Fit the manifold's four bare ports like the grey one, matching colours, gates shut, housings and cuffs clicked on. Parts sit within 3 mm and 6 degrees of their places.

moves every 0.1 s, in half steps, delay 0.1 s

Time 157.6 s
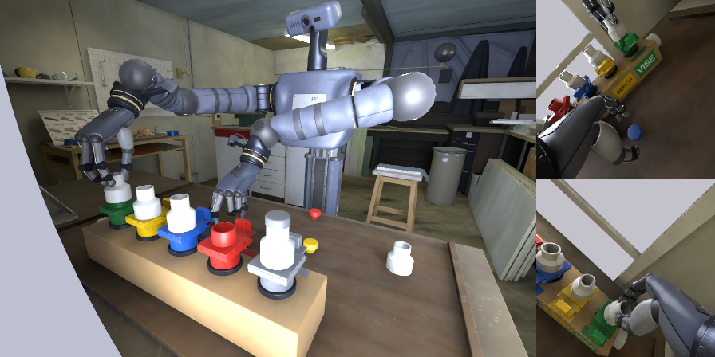C517 R426534362501600497465498406020t515528624i524562626m505562625r490543556l478542551e427498465 L479565381500600499566500575055t515488624i523418626m506419625r490460566l478461559e571495378

R500508500
hold
hold
R500502500
R500506500
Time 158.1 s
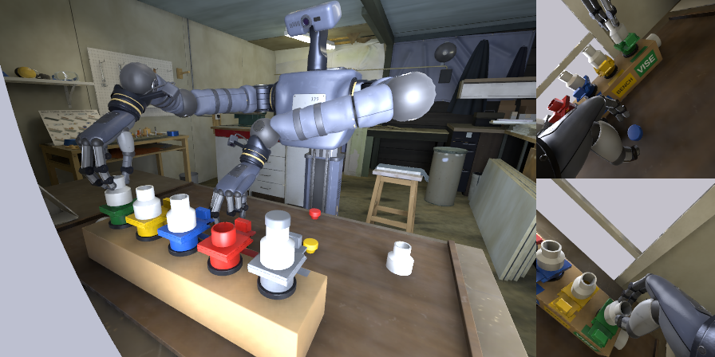C517 R426535362501600497465498406020t515528624i524562625m505562625r490543556l478542551e427499466 L479565381500600500566500575055t515488624i523418626m506419625r490460566l478461559e571495378

R500512500
R500518500
R500522500
R500532500
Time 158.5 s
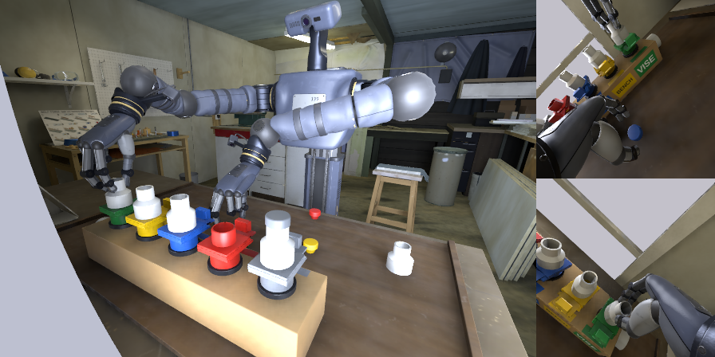C517 R426536362501600496465497406019t515527624i524561625m505562625r490543556l478542551e427500466 L479565381500600499566501575055t515488624i523418626m506419625r490460566l478461559e571495378

R498540498
R498548500
R498554500
R498554500
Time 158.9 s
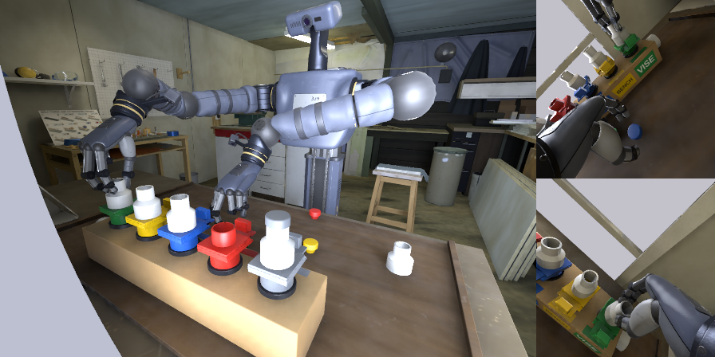C517 R426537362501600495465496407019t515527624i524561625m505562624r490543556l478542551e427501466 L479564382500600499566501575055t515488624i523418626m506419625r490460566l478461559e571495378

R498550500
R498538500
R498524500
R498512500e498490498
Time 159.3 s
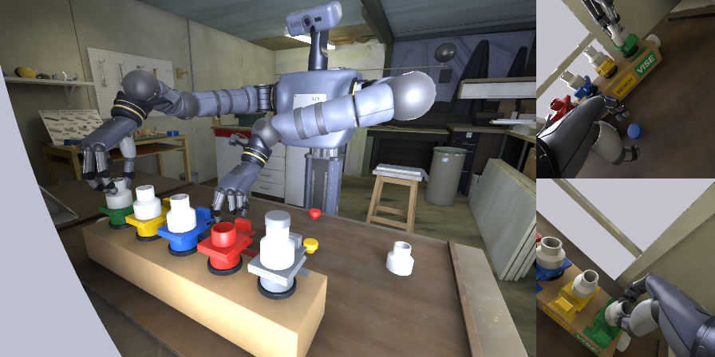C517 R426538362501600494465495407019t516527624i524560625m505561624r490543556l478542551e427501466 L479564382500600499566501575055t515488624i523418626m506419625r490460566l478461559e571495378

R500502500e498488500
R500502500e500496498
R500502500
hold
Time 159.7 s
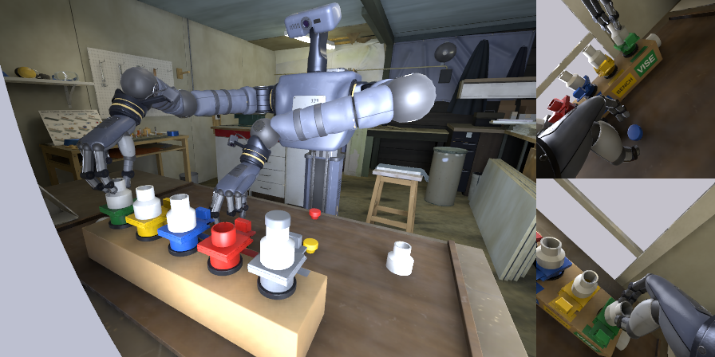C517 R426537362501600497465497407020t516526624i524560625m505561624r490543556l478542551e427499466 L479565381500600499566501575055t515488624i523418626m506419625r490460566l478461559e571496378

hold
R500502500t502527491i498487496m500489496 L500510500t500496500i500504500m500504500
R500500500t501510498i499496499m500496499 L498518500t500495500i500505500m500505500
Rt500499500i500501500m500501500 L498524500t500495500m500505500
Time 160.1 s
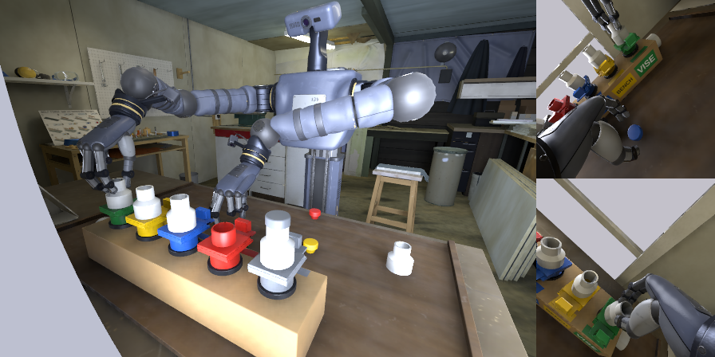C517 R426537362501600496465497406020t516527624i524561625m505561624r490543556l478542551e427499466 L479565381500600499566500575054t515488624i523419626m506420625r490460566l478461559e571496378

R500498500t500498500i500502500m500502500 L500524500t500496500i500506500m500505500
R500488500t500497500i500503500m500503500 L502520500t500496500i500506500m500505500
R502476502t500497500i500504500m500504500 L500512500t500496500i500506500m500505500
R505458507500494500500t500490500i500513500m500512501r500500503l500500503 Lt500496500i500506500m500505500
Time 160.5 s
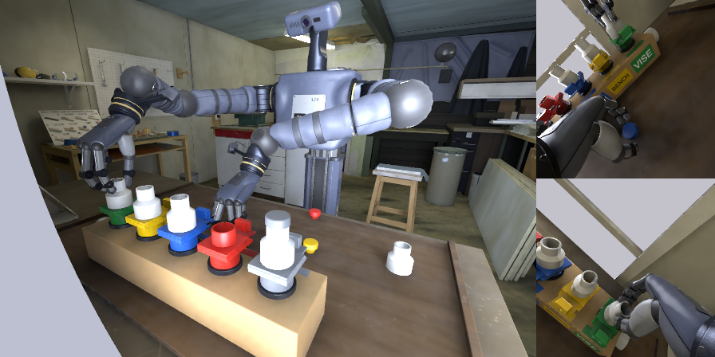C517 R426537362501600497465498406025t516524625i524563625m505563624r490543556l478542551e427499466 L479570381500600500566500575042t515483624i523425626m506426625r490460566l478461559e570499378

R510450519500486500500t500488500i500516500m501516501r500499504l500499503 Lt500496500i500506500m500505500
R523460546500466500500t499491500r500498507l501498506 Lt500496500i500506500m500505500
R535478575502446502500t499496500i499507500r500499504l500499503 Lt500496500i500507500m500505500
R543500593502436502500r500500504l500500503 L500500502t500495500i500507500m500505500
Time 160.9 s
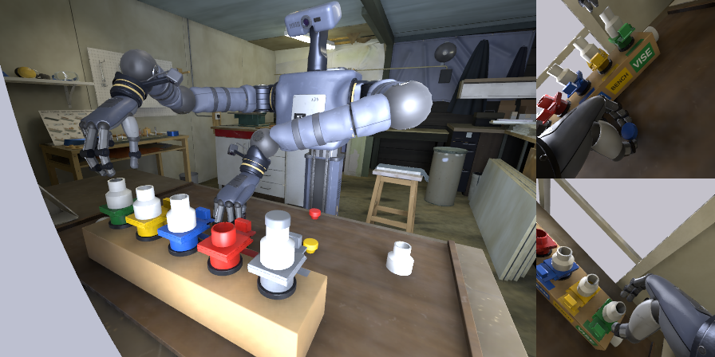C517 R429527366501600497477497403052t515512625i524579625m506579626r490541560l478540555e424496470 L479571381500600500566500575030t515477624i523434626m506433625r490460566l478461559e570499378

R547518596502432500500r500500502l500500502 Lt500500499i500501499m500505500
R544534589502434498500t500501500r500500502e473522566 Lm500503500
R539542576502442500500r500500502e482522555 L502500500t501485496i499509497m500505497r500500499e498492500
R527544553502460500500r500500502l500500501 L502488498t502471492i498516496m500510495r500500497l501499498
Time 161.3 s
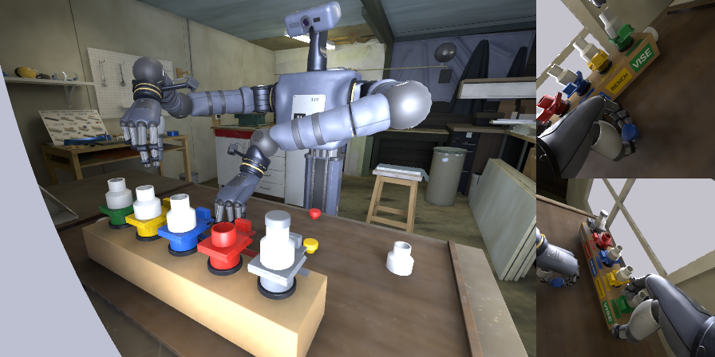C517 R438530386501600498525498403055t515512625i523581625m506581626r490541564l478540558e416501486 L478571381500600500566500575027t515478624i524436626m506437626r490460566l478461559e570499378

R517540532502476498500r500499501 L505472497
R509528514502488498500 L510448490t503473492i498515495m499511495r500500497l501499497
R503516505l501499501 L515428479m499511495r500500497
L511410459l500500498e526448495
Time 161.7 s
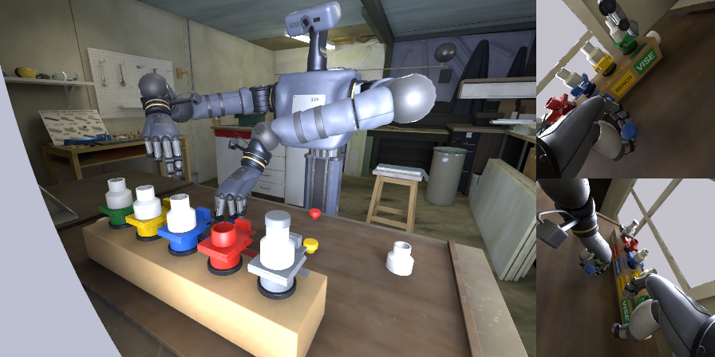C517 R442538394501600499545499411054t515512625i523581625m506581626r490540566l478540559e415505492 L480565380500600499566500575023t514475624i524437626m506437625r490460563l479460557e572495377

L502402445t504473492i497515495m500511495r500500497l500500498e521444498
L488400432e510450502
R500502500 L478408424t505471491i497516494m500512495r500499497l500499498e497460505
L467416415l500499498e476468509
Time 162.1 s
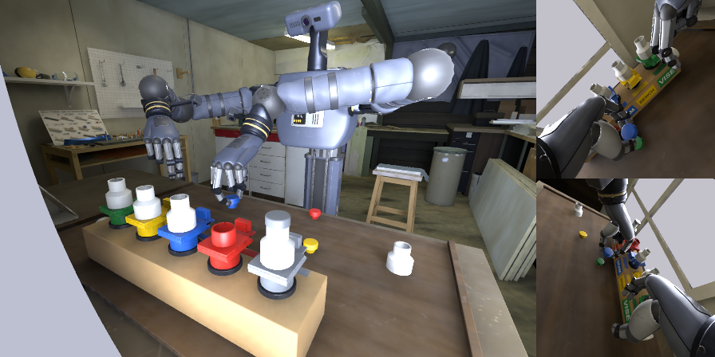C517 R442539395501600500545499411054t515512625i523581625m506581626r490540566l479539560e415505492 L480544369500600499566500576023t514475624i525438626m506437625r490460559l479460554e576484377

L460426413t504470490i496517494l500499498
L453440414t505468489i496518493m499513494r499499498l500499498
L454456420t505465487i496519492m499515493
L462478439t505464486i496520492
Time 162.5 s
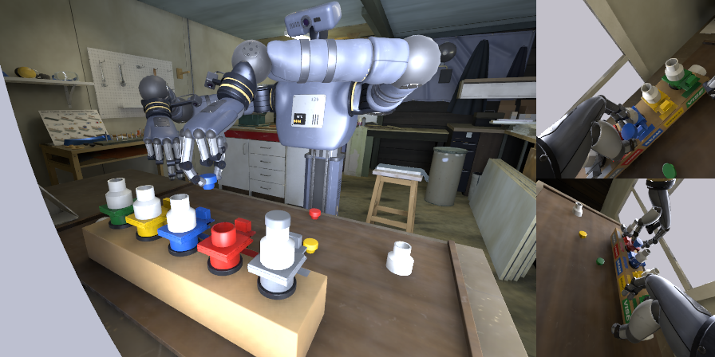C517 R442539394501600500545499411054t515512625i523581625m506581626r490540566l479539560e415505492 L472528350500600500566500575023t515475624i524438626m506437625r490459557l478459552e569480379

L473496457r500498499
L485506476
L494508490
L498506498
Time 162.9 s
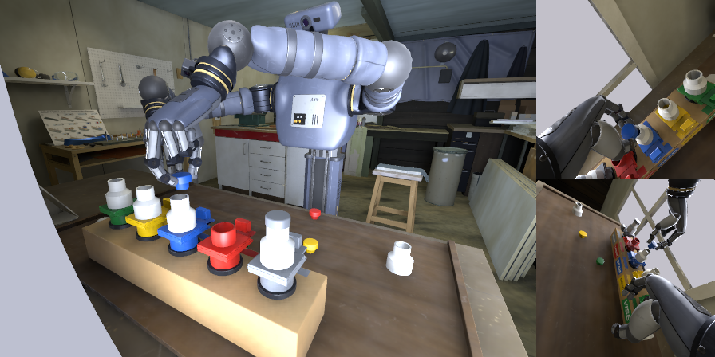C517 R442539394501600500545499411054t515512625i523581625m506581626r490540566l479539560e415505492 L466526340500600500566500575023t515475624i524438626m506437625r490457556l478458551e559481382

hold
L500500500
hold
hold
L498504498
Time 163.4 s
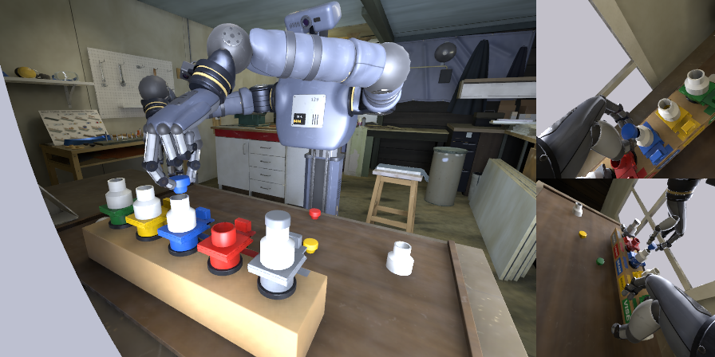C517 R442539394501600500545499411054t515512625i523581625m506581626r490540566l479539560e415505492 L465527340500600499566500575023t515475624i524438626m506437625r490457556l478458551e559482382

L497508497498500502500
L497510497
L498510498
L500510498
